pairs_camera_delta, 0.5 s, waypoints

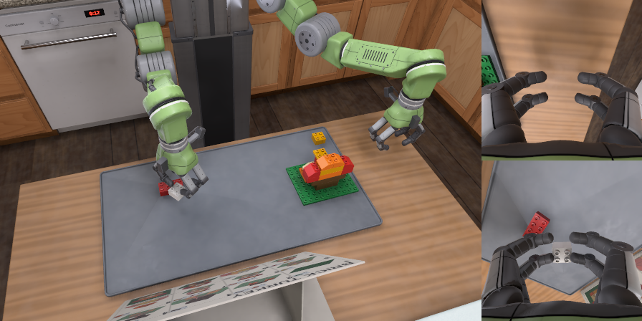R -144 61 903, -1 65 76, 80 46 -38, 21, tips 18 -19 131, 18 18 130, -18 20 132, -18 -20 131. L 422 -49 1028, 0 64 77, 96 -23 19, 42, tips 18 29 131, 18 -29 131, -18 -29 131, -18 29 130. Base. Camera 806, 0 -65 -76

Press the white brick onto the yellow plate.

R: position x=+139 y=-52 z=+7 rotation rx=+0.3 ry=-13.4 rz=-16.2 grip=+1 index index_x=+0 index_y=+0 index_z=+0 middle middle_x=+0 middle_y=-5 middle_z=-2 ring ring_x=+0 ring_y=+5 ring_z=-2 | L: position x=+0 y=+0 z=+0 grip=+1 index index_x=+0 index_y=+0 index_z=+0 middle middle_x=+0 middle_y=+0 middle_z=+0 ring ring_x=+0 ring_y=+0 ring_z=+0 | base forward=+0 left=+0 turn_left=+0.0
